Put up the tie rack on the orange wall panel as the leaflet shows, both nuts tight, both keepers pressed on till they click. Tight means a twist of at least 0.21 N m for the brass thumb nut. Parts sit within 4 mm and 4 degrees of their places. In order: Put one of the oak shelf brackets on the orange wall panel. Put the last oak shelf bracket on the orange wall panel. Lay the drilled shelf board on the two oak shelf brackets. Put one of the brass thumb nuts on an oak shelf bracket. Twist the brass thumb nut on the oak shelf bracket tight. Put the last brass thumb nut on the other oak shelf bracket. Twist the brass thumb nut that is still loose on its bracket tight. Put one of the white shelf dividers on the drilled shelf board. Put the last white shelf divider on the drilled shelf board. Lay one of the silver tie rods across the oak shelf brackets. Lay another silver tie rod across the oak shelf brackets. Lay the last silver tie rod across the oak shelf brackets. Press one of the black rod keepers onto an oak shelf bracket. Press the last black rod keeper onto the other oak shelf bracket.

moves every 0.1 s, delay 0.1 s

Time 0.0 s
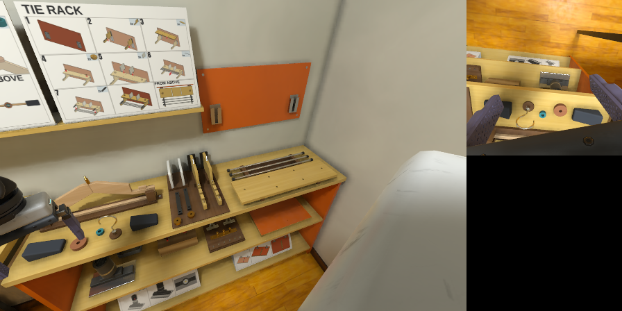C534 R404596299500600500424500435110e404570215 E460534

hold
B499498498
B496493494
B493487487
B489480481
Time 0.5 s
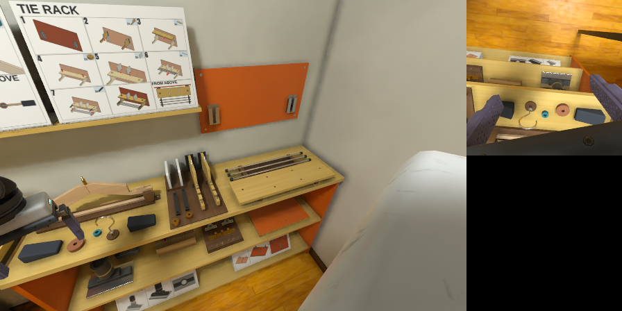C534 R404596299500600500424500435110e404570215 E460534

B485473475
B481467470
B479463465
B477460462
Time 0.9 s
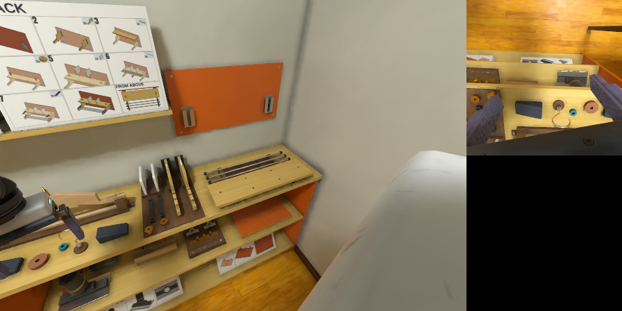C534 R404596299500600500424500435110e404570215 E460534

B476458460
B475457459
B475458459
B476459460
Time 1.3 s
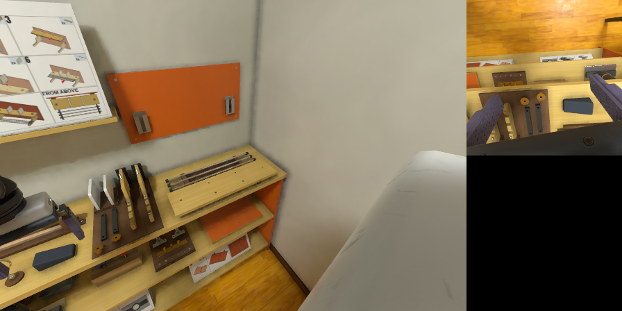C534 R404596299500600500424500435110e401570213 E460534

B478461463
B480464466
B483469471
B486475476
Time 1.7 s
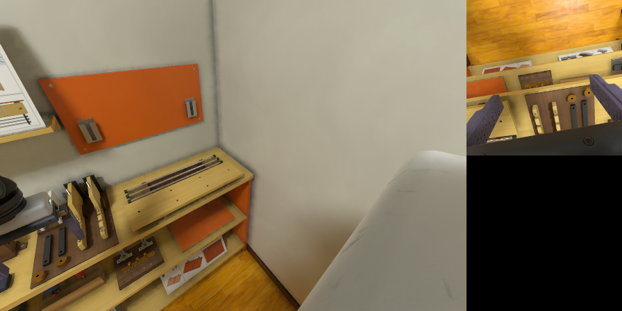C534 R404596299500600500424500435110e404570215 E460534

B489482482
B493488488
hold
hold
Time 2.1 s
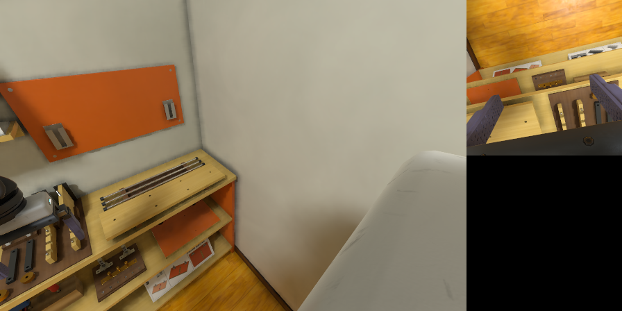C534 R404596299500600500424500435110e404570215 E460534

hold
hold
hold
hold
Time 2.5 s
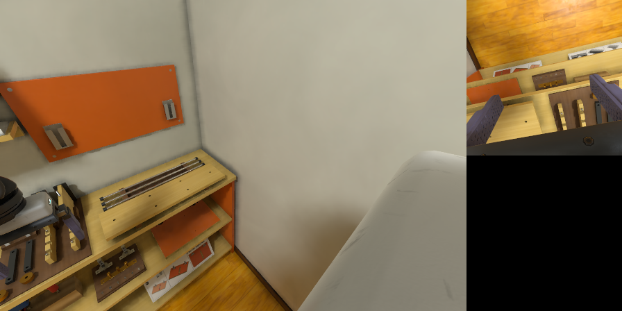C534 R404596299500600500424500435110e404570215 E460534

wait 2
R500496500e500496500
R500490500e500490500
R500483500e500483500
R500477500e500478500
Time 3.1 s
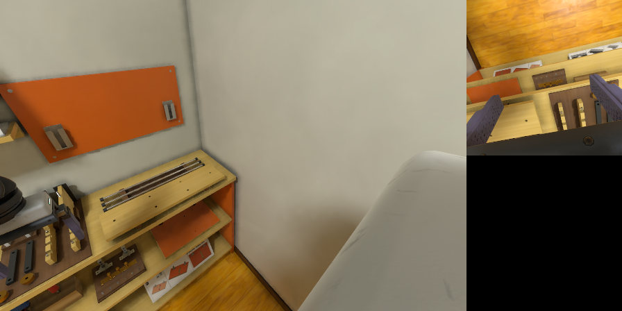C534 R404596299500600500424500435110e404570215 E460534

R500472500e500474501
R500472500e500474501
R500474500e500476501
R500478500e500478500
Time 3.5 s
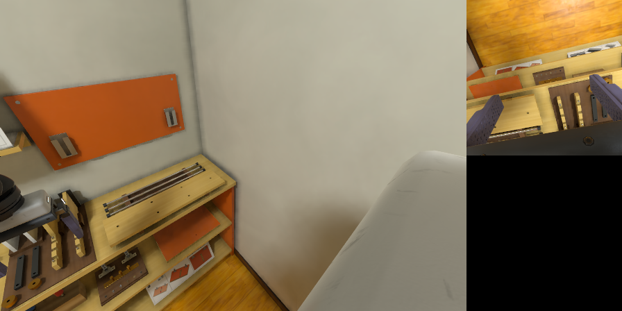C534 R404594299500600500424500435110e404568216 E460534

R500479500e500478500
R500478500e500478500
R500479500e500479500
R500479500e500479500
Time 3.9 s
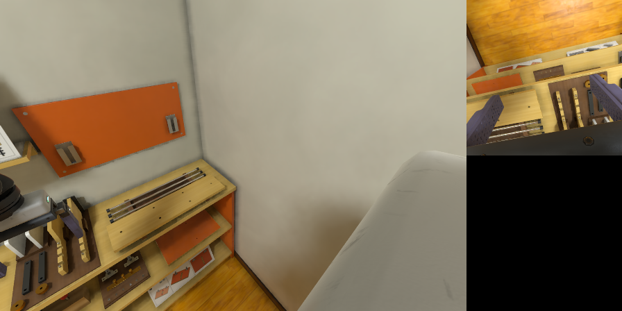C534 R404594299500600500424500435110e404568216 E460534

R500479500e500479500
R500480500e500479500
R500480500e500479500
R500482500e500480499
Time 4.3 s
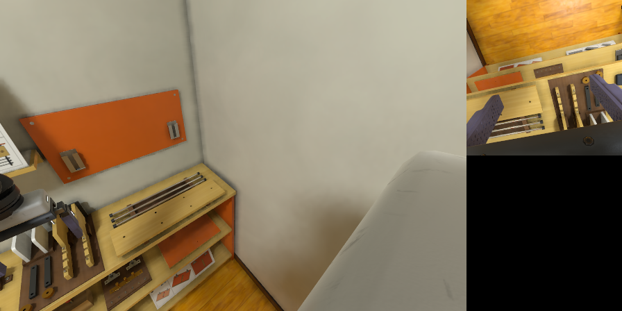C534 R404594299500600500424500435110e404568216 E460534

R500487500e500485499
hold
hold
hold
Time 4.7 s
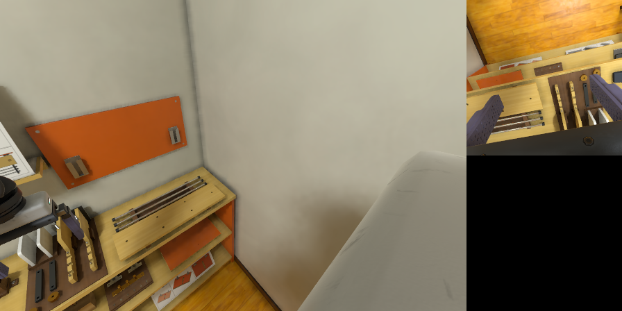C534 R404596299500600500424500435110e404570215 E460534

hold
hold
hold
E510501
E535504
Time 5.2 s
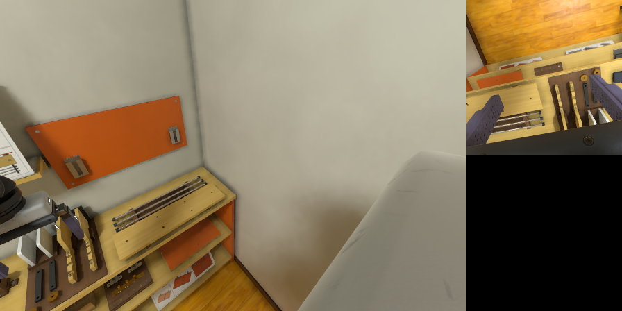C534 R405595301500600500423500437110e404569217 E461534

E569508
E601512
E619514
E620514
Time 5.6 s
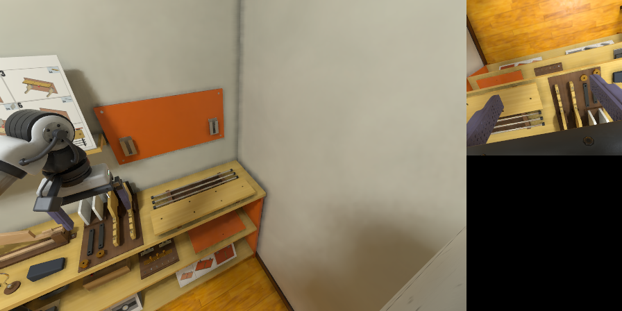C537 R440594332500600500404500470110e407568255 E483537

E601512
E567508
hold
hold
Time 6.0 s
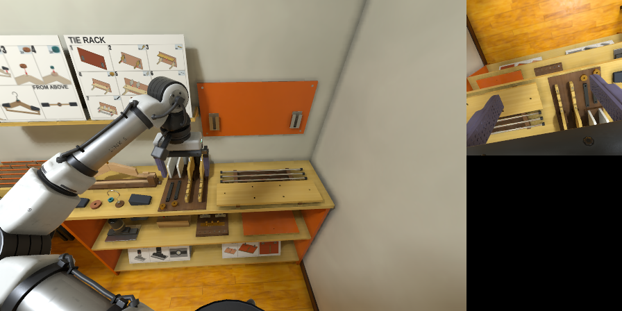C539 R471594346500600500400500498110e418568280 E499539

hold
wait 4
R500500501
R500502504501502500500
R499506509503505500500e500502501
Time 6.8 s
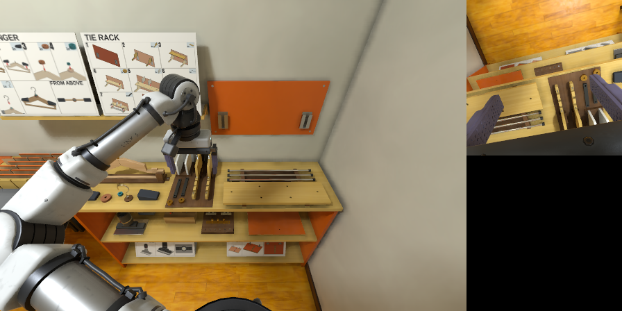C539 R473593346500600500400500500110e419568282 E500539

R499510514504508500500e500501501
R498512519505511501500e500501501
R498515524507514502500e501503503
R497518529508516503500e501506504
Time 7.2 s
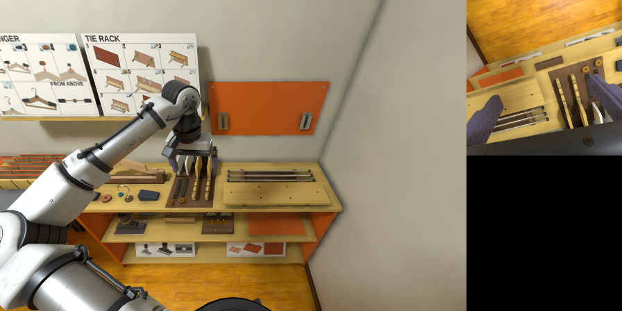C539 R473598352500600506401499512110e420569283 E500539

R495521533510519504500e501507504
R494523536511523505500e502507505
R492525539511526508500e501507504
R491526541512528510500e502506505
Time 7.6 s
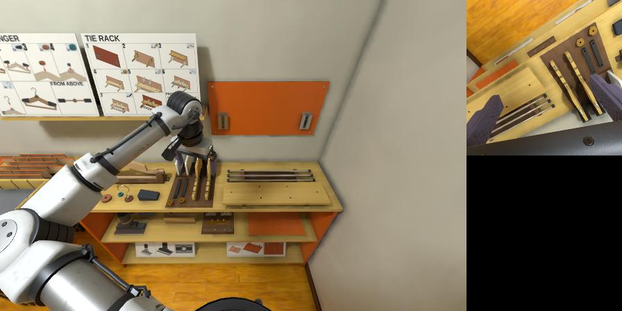C539 R471607366497598519409490539110e420572285 E500539

R490527542513531513500e502508505
R489527542513533516500e502510505
R488527542512535519500e502509505
R489527541512537522500
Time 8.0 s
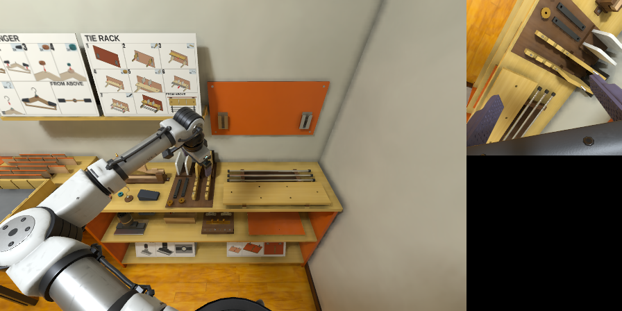C539 R467618382491592537437466570110e421575287 E500539

R490527538511538525500
R492526536510538527500
R494525533509539529500
R496524530509539530500
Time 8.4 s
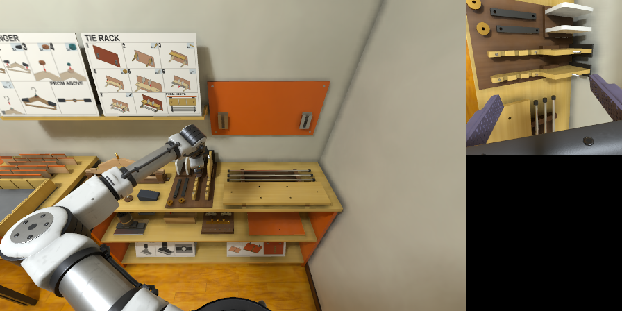C539 R463629398486582555495443582110e422578289 E500539

R498523526508538531500
R501522522507537531500
R504521519506535531500
R506520515505533530500
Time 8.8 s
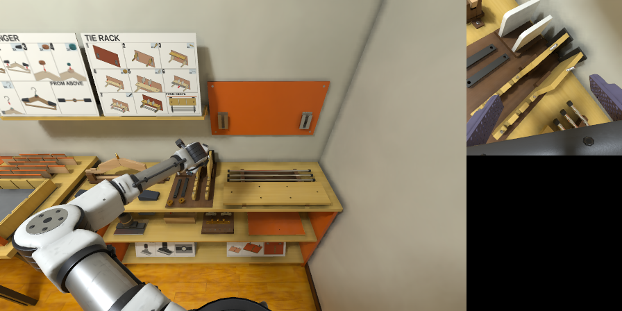C539 R463638408487570571559448562110e423579291 E500539

R508520511504531529500
R508519508504528526500
R509517506503525523500
R508515504503521520500
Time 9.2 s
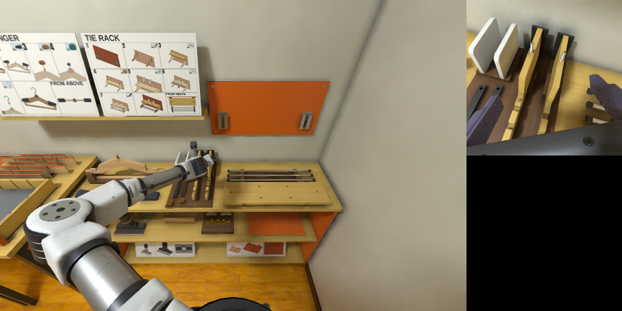C539 R466646412493561579593476527110e425577294 E500539

R507513502502518517500
R506511501502514513500
R505507501501510509500
R503504500501505505500
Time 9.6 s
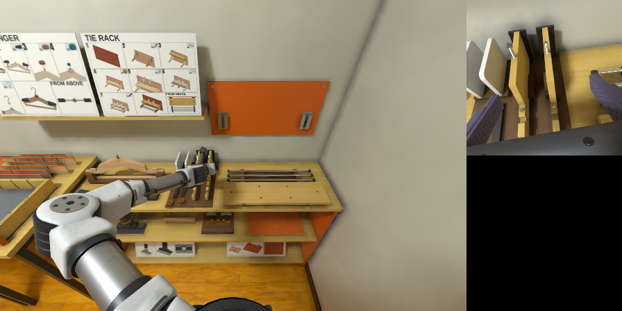C539 R469651413499558582600497503110e426577296 E500539

hold
hold
hold
hold
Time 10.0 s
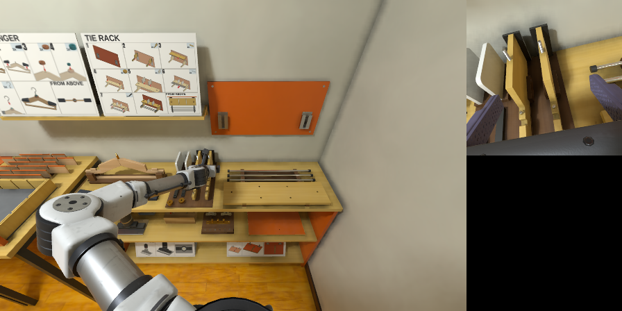C539 R469651413500557582600500500110e426577296 E500539

R500500500500500500460
R500500500500500500460
R500500500500500500460
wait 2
R500500500500500500460
R500500500500500500460
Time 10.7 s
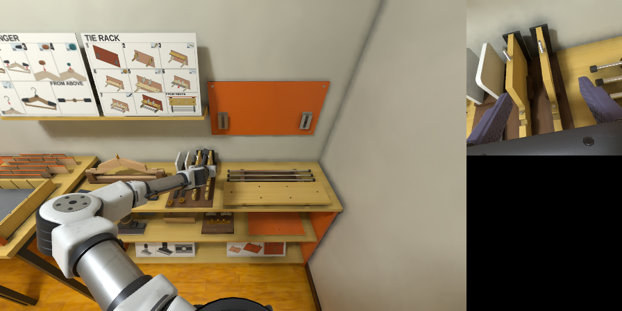C539 R469651413500557582600500500070e426577296 E500539

R500500500500500500468
hold
hold
hold
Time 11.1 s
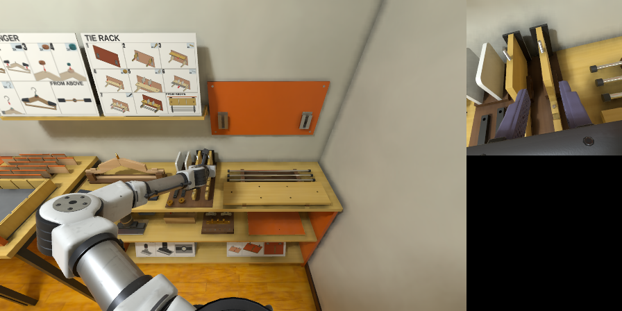C539 R469651413500557582600500500038e426577296 E500539

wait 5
R500501502
R500509510
R501518519500500500490
R502526527
R502528531500501499500
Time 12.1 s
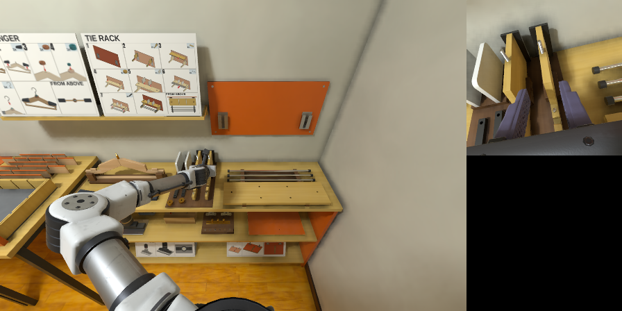C539 R470656418500557582600500500038e430582301 E500539

R501525531
R500521528
R500517524
R500514520
